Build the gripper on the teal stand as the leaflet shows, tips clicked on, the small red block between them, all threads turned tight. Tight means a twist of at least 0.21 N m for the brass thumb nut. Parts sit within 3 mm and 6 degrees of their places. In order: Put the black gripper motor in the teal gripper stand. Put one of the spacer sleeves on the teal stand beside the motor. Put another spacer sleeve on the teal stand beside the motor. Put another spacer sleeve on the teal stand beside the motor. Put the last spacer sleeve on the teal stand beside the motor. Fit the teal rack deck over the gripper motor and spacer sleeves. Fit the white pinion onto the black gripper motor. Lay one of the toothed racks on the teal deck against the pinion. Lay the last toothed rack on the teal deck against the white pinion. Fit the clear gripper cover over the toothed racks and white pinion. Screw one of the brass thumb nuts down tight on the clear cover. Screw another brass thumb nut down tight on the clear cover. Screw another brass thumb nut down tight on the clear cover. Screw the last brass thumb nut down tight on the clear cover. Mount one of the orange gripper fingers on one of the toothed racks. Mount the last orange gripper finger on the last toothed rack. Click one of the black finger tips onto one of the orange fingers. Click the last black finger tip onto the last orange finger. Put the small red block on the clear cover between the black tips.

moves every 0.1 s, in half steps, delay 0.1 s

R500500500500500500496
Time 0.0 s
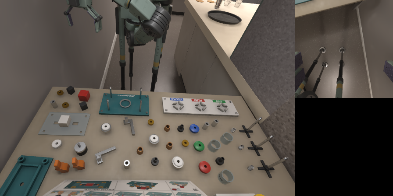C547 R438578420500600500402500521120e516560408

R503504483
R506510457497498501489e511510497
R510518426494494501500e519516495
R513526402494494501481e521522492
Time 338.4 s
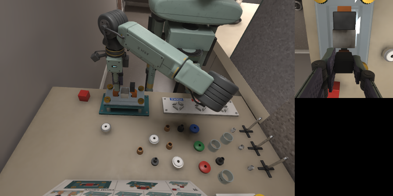C547 R480610365499600500502500400027e557574325

R500506500
R500504500500500500510
hold
hold
hold
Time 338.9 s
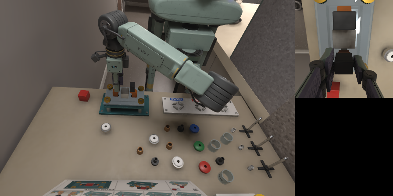C547 R480611365499600500502500400035e558574325

R500496500
R500480500
R498458499
R486434503
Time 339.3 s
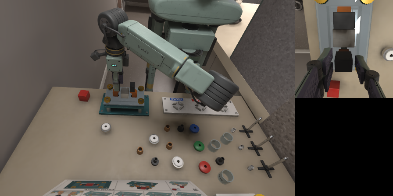C547 R480607365499600500502500400037e557573326

R468424506498502499506
R433460513498504499500e429476520
R402514517501506498511
R385548518501508498500
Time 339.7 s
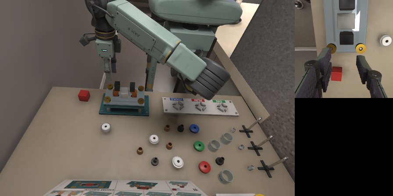C547 R470597367499600500500500400044e549567330

R390554519500508500505
R395558522499506502500
R401566519499506502503
R423578514
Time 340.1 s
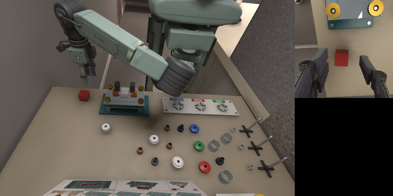C547 R446609371501600501495501400053e527569333

R451584507499504502500
R477572502
R492554502
R499530502
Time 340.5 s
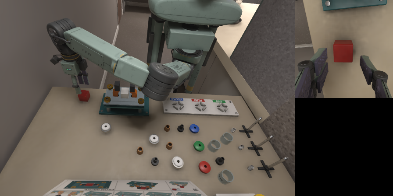C547 R437624373501600500493500400054e517576335

hold
hold
hold
R500508500
R500520500
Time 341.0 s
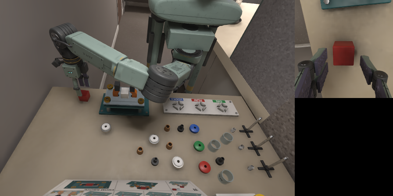C547 R437626373500600500493500400054e517578334

R500532500
R500538500
R500534500
R500526500
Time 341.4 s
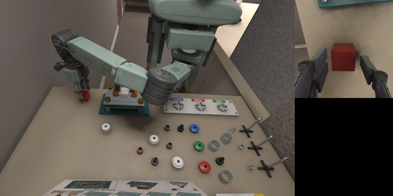C547 R437632373500600500493500400054e517580333

R500514500
hold
hold
R500500500500500500481
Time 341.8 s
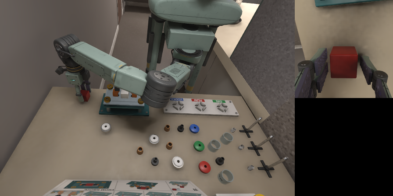C547 R437636373500600500493500400054e517582332

hold
hold
hold
hold
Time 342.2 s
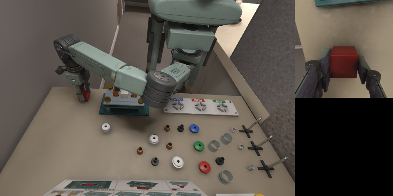C547 R437636373500600500493500400040e517582332

hold
R500500500500500500493
R500500500500500500504
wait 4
R500482500
